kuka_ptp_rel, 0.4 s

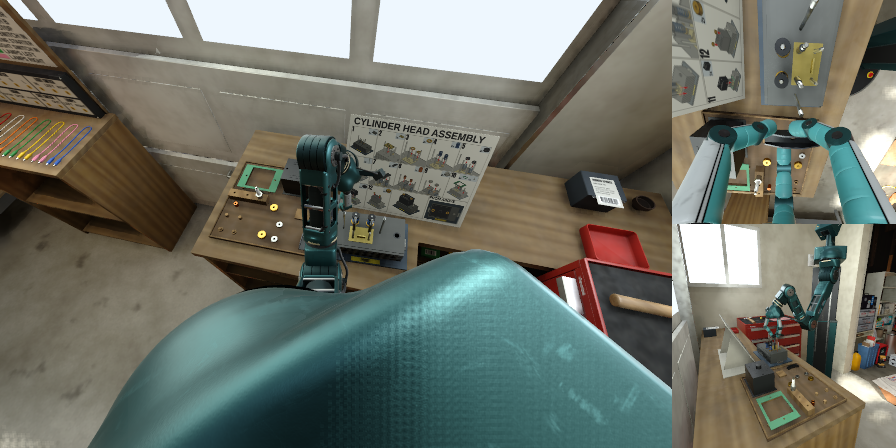R joints 39 25 120 -24 -109 -159, 375 -294 1048, 0 1 -100, -25 97 0, 23, tips 0 -19 151, 14 8 152, -21 12 153. Torso joints 744. Base. Head -39 61. Camera 81 -42 1620, 37 -30 -88, -63 -77 0

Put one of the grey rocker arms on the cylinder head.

PTP_REL {A1 6.76, A2 -2.80, A3 0.74, A4 2.81, A5 2.91, A6 -1.91}
GRIP(8.2)
